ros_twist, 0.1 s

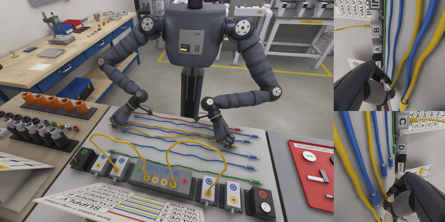R 454 -356 19, 6 -76 -64, 100 3 5, 2, tips 15 35 124, 16 58 125, 7 45 63, -10 43 56, -22 42 51. L 453 258 18, 9 76 -64, -100 7 -5, 0, tips 13 -36 124, 16 -58 126, 7 -44 65, -10 -41 57, -21 -40 52. Base. Camera 940 94 674, -69 -20 -70, -24 97 -4

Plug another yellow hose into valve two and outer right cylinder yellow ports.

right_twist: {linear: {x: 0.018, y: 0.009, z: 0.101}, angular: {x: 0.28, y: -0.01, z: 0.00}}
right_gripper: {position: 0.000}
right_thumb: {thumb_x: 0.000, thumb_y: 0.000, thumb_z: 0.000}
right_index: {index_x: 0.000, index_y: 0.000, index_z: 0.000}
right_middle: {middle_x: 0.000, middle_y: 0.000, middle_z: 0.000}
right_ring: {ring_x: 0.000, ring_y: 0.000, ring_z: 0.000}
right_little: {little_x: 0.000, little_y: 0.000, little_z: 0.000}
left_twist: {linear: {x: 0.017, y: -0.011, z: 0.111}, angular: {x: -0.22, y: 0.01, z: -0.01}}
left_gripper: {position: 0.000}
left_thumb: {thumb_x: -0.007, thumb_y: 0.050, thumb_z: 0.030}
left_index: {index_x: -0.013, index_y: -0.049, index_z: 0.030}
left_middle: {middle_x: 0.000, middle_y: -0.006, middle_z: -0.010}
left_ring: {ring_x: 0.000, ring_y: 0.000, ring_z: 0.000}
left_little: {little_x: 0.000, little_y: 0.000, little_z: 0.000}
cmd_vel: {linear: {x: 0.000, y: 0.000}, angular: {z: 0.00}}
